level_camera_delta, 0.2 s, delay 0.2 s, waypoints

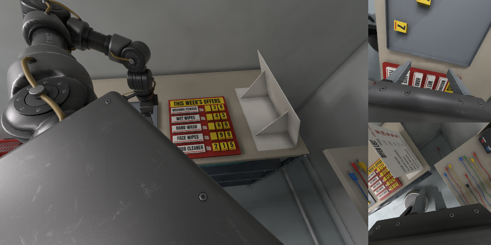R 596 250 152, 3 96 29, 96 6 -28, 20. L -152 589 419, 0 100 0, -9 0 100, 90. Base. Head 44 58. Camera 720, 0 85 53, 100 0 0

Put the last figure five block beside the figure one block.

done
